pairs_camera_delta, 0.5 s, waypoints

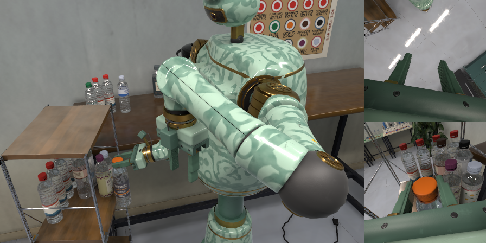R -258 157 1199, -96 23 15, 3 -48 88, 40. L 3 106 670, 4 88 47, 68 32 -66, 50. Base. Camera 1839, -3 -88 -47

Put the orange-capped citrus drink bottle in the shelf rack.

R: position x=-59 y=+8 z=-9 rotation rx=-0.1 ry=-1.0 rz=-0.5 grip=-9 | L: position x=+0 y=+0 z=+0 rotation rx=+0.1 ry=+0.0 rz=-0.1 | base forward=+0 left=+0 turn_left=+0.0
